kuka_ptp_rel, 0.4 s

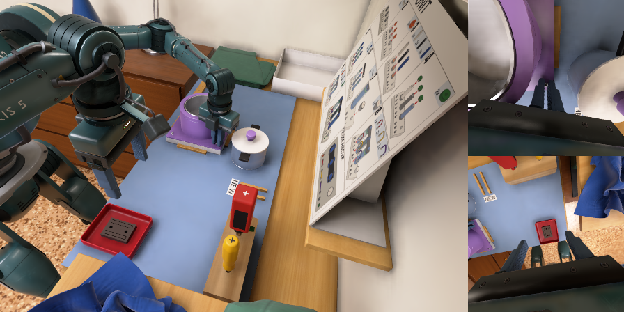R joints 115 22 -90 91 113 -98 71, 431 -49 293, 1 0 -100, 2 -100 0, 76. L joints 72 59 -77 97 81 -89 113, 468 319 55, -1 0 -100, 97 -25 -1, 8. Torso joints 388. Base. Camera 663 -300 654, -15 68 -71, 96 28 7

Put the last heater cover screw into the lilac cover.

R: PTP_REL {A1 -0.05, A2 -0.15, A3 -0.04, A4 -0.23, A5 -0.03, A6 -0.02, A7 -0.10}
L: PTP_REL {A1 -0.47, A2 0.00, A3 -0.20, A4 -0.30, A5 -0.32, A6 0.66, A7 -4.61}
L: GRIP(0.3)
